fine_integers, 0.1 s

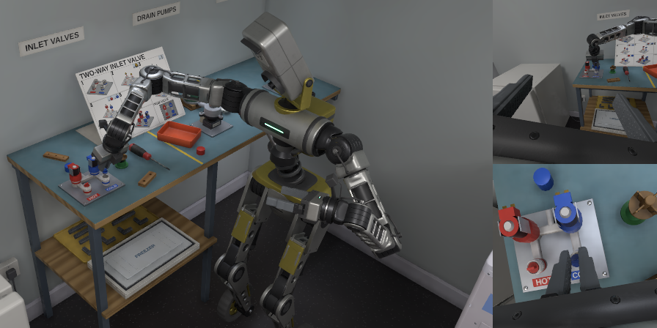R 450 -443 81, 0 -44 -90, -100 0 0, 12. L 389 229 304, 28 -96 -7, -91 -25 -34, 110. Base. Camera 1331 822 1154, -66 -50 -57, -64 76 8
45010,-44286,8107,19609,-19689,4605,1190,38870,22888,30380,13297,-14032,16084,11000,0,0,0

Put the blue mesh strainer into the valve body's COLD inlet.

44972,-44315,7958,19608,-19689,4604,780,38867,22890,30379,13297,-14030,16082,11000,-24,0,0
